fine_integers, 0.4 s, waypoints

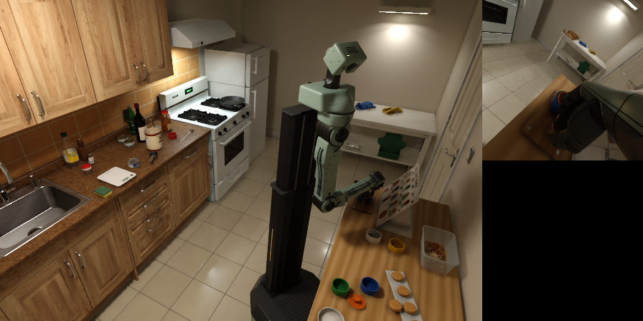R 42 450 949, 0 0 -100, -60 80 0, 39, tips 20 27 149, 31 85 150, 8 86 150, -14 48 79. Base. Camera 883 -957 2085, -73 44 -52, 51 86 1
4196,45025,94911,-9974,29770,45,3938,1984,2675,14866,3101,8488,15024,785,8560,15031,-1351,4809,7941,0,0,0

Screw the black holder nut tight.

4182,45057,94909,-18974,25025,-46,2998,1984,3176,14866,3101,7888,15024,785,7960,15031,-1348,4796,7978,80,-1,-11
